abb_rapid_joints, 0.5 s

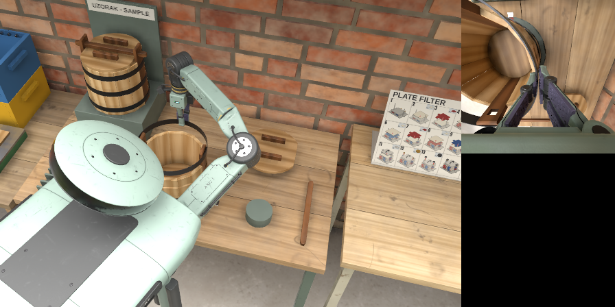R joints 24 115 -74 92 -62 104 -33, 646 228 277, -3 -1 -100, 95 31 -4, 3. Torso joints 618. Base. Camera -245 -530 1423, 56 35 -75, 55 -83 3
MoveAbsJ [23.6,115.0,-74.5,92.2,-61.8,104.1,-32.7], vmax, fine, tool0;
g_MoveTo 2.6;
Set_torso [618.4];
Set_base [0.0,0.0,0.0];

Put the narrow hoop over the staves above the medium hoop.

MoveAbsJ [29.6,112.6,-70.5,106.2,-70.6,96.6,-26.4], vmax, fine, tool0;
g_MoveTo 0.0;
Set_torso [617.2];
